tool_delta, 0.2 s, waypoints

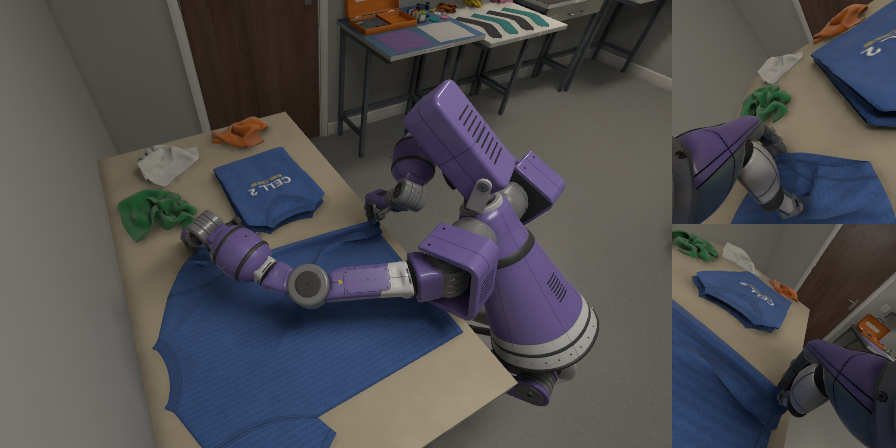R 126 835 804, -3 100 5, -48 -6 87, 0, tips 14 44 121, 19 59 125, 5 58 124, -12 54 122. L -365 880 713, -1 100 1, 71 1 -71, 68, tips 14 -5 124, 21 -88 126, 4 -88 125, -13 -89 122. Base. Camera 1697, 1 73 69, 100 -2 0

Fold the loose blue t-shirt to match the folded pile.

R500501500500500500500t506528484i501479491m500491496r500500500 L500500504500500500498t501498500i500501500m500500500r500500500 B499500500
